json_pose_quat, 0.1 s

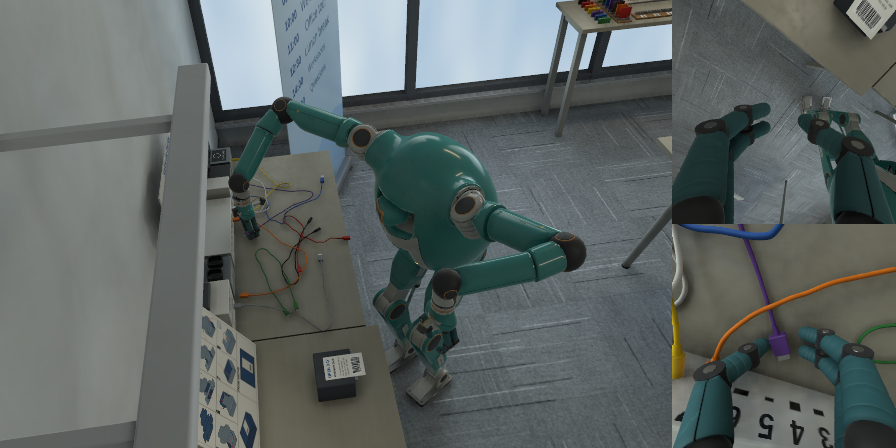R 426 -485 767, -1 1 -100, 8 100 1, 32, tips 0 -25 145, 12 24 147, -12 24 147. L 361 405 985, 1 -5 -100, 1 -100 5, 30, tips 0 24 145, 12 -23 146, -12 -23 146. Base. Camera 1098 1029 2312, -42 -59 -69, -79 61 -5
{"right": {"position": [0.426, -0.485, 0.767], "rotation": [0.003, -0.038, -0.999, -0.006], "gripper": 0.032, "thumb": [0.000, -0.025, 0.145], "index": [0.012, 0.024, 0.147], "middle": [-0.012, 0.024, 0.147]}, "left": {"position": [0.361, 0.405, 0.985], "rotation": [0.026, 1.000, 0.003, 0.003], "gripper": 0.030, "thumb": [0.000, 0.024, 0.145], "index": [0.012, -0.023, 0.146], "middle": [-0.012, -0.023, 0.146]}, "base": [0.000, 0.000, 0.000]}

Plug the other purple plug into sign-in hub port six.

{"right": {"position": [0.425, -0.485, 0.765], "rotation": [0.004, -0.029, -1.000, -0.008], "thumb": [0.000, -0.025, 0.146]}, "left": {"position": [0.361, 0.405, 0.986], "middle": [-0.012, -0.024, 0.146]}}
